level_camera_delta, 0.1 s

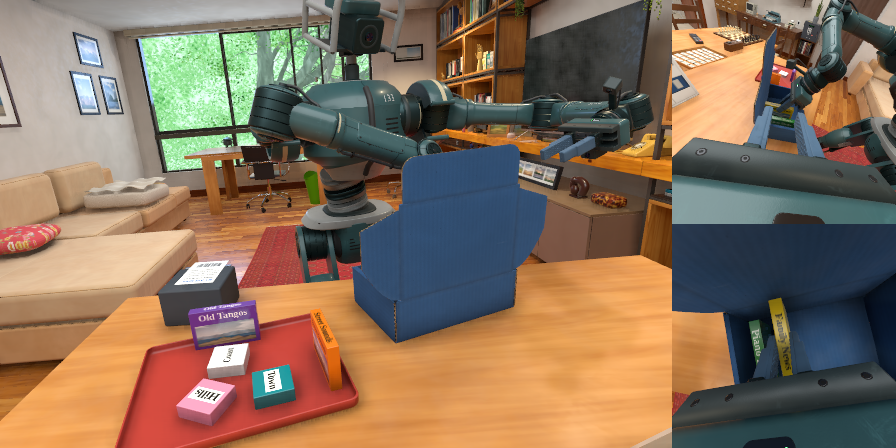R 205 284 667, 18 86 -47, -93 0 -36, 16. L 414 111 733, -89 30 -34, -36 -1 93, 32. Base. Camera 377, -2 29 96, 100 7 0

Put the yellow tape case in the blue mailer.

R500517500500500500495 L500500500 B500500500
